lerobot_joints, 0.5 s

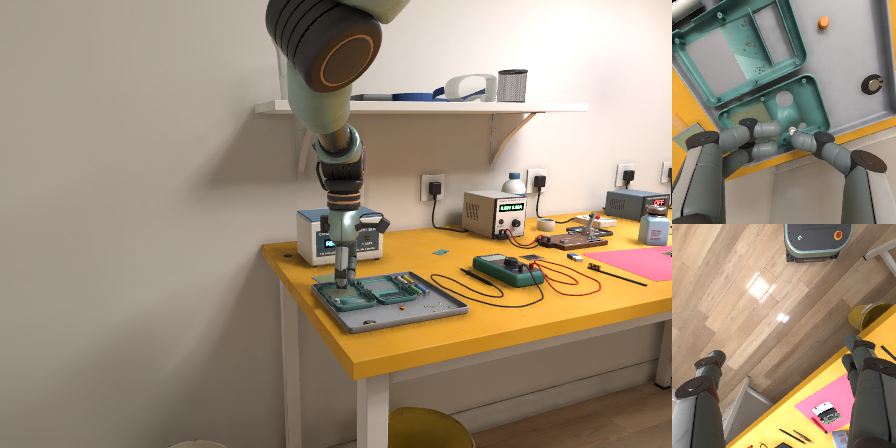R joints 25 0 83 0 -108 -90, 544 -236 193, 0 0 -100, 0 100 0, 126, tips 0 -75 146, 12 74 147, -12 74 147. L joints -14 48 72 52 -63 4, 311 571 34, 1 1 -100, -95 -32 -2, 10, tips 0 16 130, 12 -10 129, -12 -14 131. Torso joints 910. Camera -399 257 327, 89 41 -22, 42 -91 -1
{"right_j1.pos": 25.0, "right_j2.pos": -0.1, "right_j3.pos": 82.6, "right_j4.pos": -0.2, "right_j5.pos": -107.6, "right_j6.pos": -90.0, "right_grip.pos": 100, "right_thumb_x.pos": 0.0, "right_thumb_y.pos": -74.9, "right_thumb_z.pos": 145.6, "right_index_x.pos": 11.5, "right_index_y.pos": 73.6, "right_index_z.pos": 146.7, "right_middle_x.pos": -11.5, "right_middle_y.pos": 73.6, "right_middle_z.pos": 146.7, "left_j1.pos": -14.4, "left_j2.pos": 47.8, "left_j3.pos": 72.2, "left_j4.pos": 52.4, "left_j5.pos": -63.2, "left_j6.pos": 4.1, "left_grip.pos": 8, "left_thumb_x.pos": 0.0, "left_thumb_y.pos": 15.6, "left_thumb_z.pos": 129.8, "left_index_x.pos": 11.5, "left_index_y.pos": -10.3, "left_index_z.pos": 129.1, "left_middle_x.pos": -11.5, "left_middle_y.pos": -13.6, "left_middle_z.pos": 130.6, "t1.pos": 910.4}

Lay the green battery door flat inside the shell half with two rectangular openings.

{"right_j1.pos": 24.9, "right_j2.pos": -0.1, "right_j3.pos": 82.7, "right_j4.pos": -0.2, "right_j5.pos": -107.6, "right_j6.pos": -90.0, "right_grip.pos": 100, "right_thumb_x.pos": 0.0, "right_thumb_y.pos": -74.9, "right_thumb_z.pos": 145.6, "right_index_x.pos": 11.5, "right_index_y.pos": 73.6, "right_index_z.pos": 146.8, "right_middle_x.pos": -11.5, "right_middle_y.pos": 73.6, "right_middle_z.pos": 146.8, "left_j1.pos": -3.0, "left_j2.pos": 44.8, "left_j3.pos": 74.6, "left_j4.pos": 45.3, "left_j5.pos": -67.9, "left_j6.pos": 26.4, "left_grip.pos": 10, "left_thumb_x.pos": 0.0, "left_thumb_y.pos": 16.3, "left_thumb_z.pos": 129.6, "left_index_x.pos": 11.5, "left_index_y.pos": -13.6, "left_index_z.pos": 130.0, "left_middle_x.pos": -11.5, "left_middle_y.pos": -15.0, "left_middle_z.pos": 130.5, "t1.pos": 910.4}
